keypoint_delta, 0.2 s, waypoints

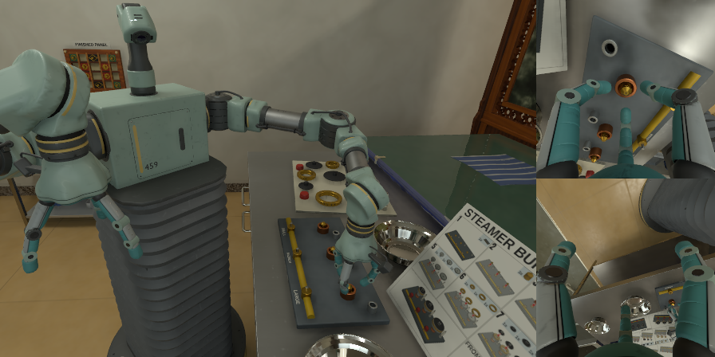R -274 325 409, 0 100 0, 72 0 69, 142, tips 0 -82 147, 71 41 147, -71 41 147. L 215 571 584, 0 100 0, -56 0 -83, 48, tips 0 32 147, 27 -16 146, -27 -16 146. Base. Camera 641, 1 45 89, 100 -2 0

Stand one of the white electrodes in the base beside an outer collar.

R500500500501500500501500500 L510470550513500518487500482t500490500i490506500m510505500 B500500500
